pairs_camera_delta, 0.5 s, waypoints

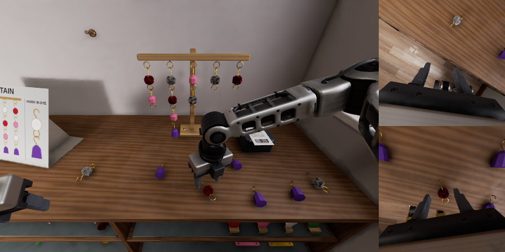R 56 171 468, -1 79 61, 92 -23 33, 56. L -338 173 306, -11 58 81, 94 -19 27, 56. Base. Head -19 35. Camera 1248, 0 -82 -58

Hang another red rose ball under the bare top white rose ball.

R: position x=+5 y=+40 z=+19 rotation rx=-2.0 ry=-0.3 rz=-1.3 | L: position x=+0 y=+0 z=+0 | base forward=+0 left=+0 turn_left=+0.0
